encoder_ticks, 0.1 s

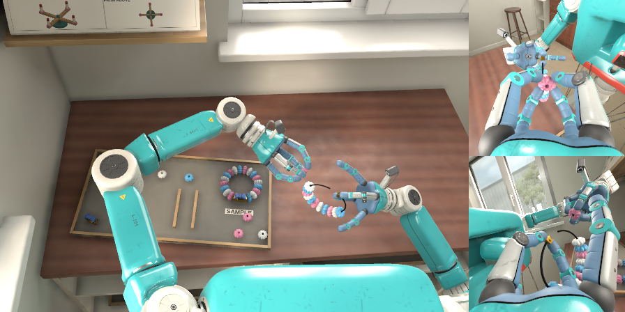R joints 18 32 -17 115 144 -58 78, 344 -104 224, -16 89 42, 38 45 -81, 6, tips 0 -9 123, 76 0 122, 0 10 123, -76 0 122. L joints 85 45 -69 89 -20 65 -125, 393 -11 254, -54 -79 -31, -72 23 66, 21, tips 0 18 123, 17 0 123, 0 -16 122, -17 0 123. Torso joints 369. Base. Camera -138 196 1080, 57 -5 -82, -3 -100 4
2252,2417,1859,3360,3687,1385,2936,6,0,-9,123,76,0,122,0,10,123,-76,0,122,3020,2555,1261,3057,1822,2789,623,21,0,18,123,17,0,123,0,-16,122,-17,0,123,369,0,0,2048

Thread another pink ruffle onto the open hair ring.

2253,2417,1859,3361,3687,1386,2937,0,0,-2,119,75,0,122,0,1,119,-75,0,122,2939,2468,1317,3068,1888,2710,576,6,0,14,121,10,0,120,0,-10,119,-10,0,120,368,0,0,2048
